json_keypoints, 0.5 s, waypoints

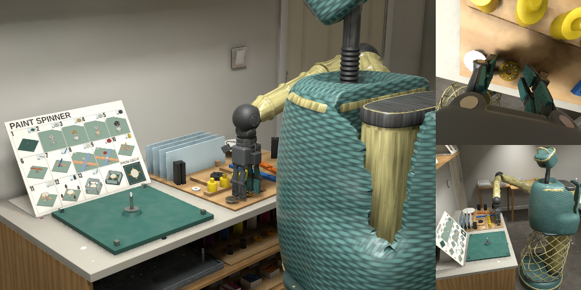R 514 -81 34, -1 0 -100, 14 -99 0, 54. Base. Camera -879 1062 731, 77 -57 -29, -60 -80 -1
{"arm": {"points": [514.4, -80.7, 153.5, 508.5, -44.0, 33.6, 518.7, -117.4, 33.5]}, "base": [0.0, 0.0, 0.000]}

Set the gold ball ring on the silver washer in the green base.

{"arm": {"points": [514.0, -80.9, 153.8, 509.9, -55.9, 33.8, 516.8, -105.7, 33.7]}}
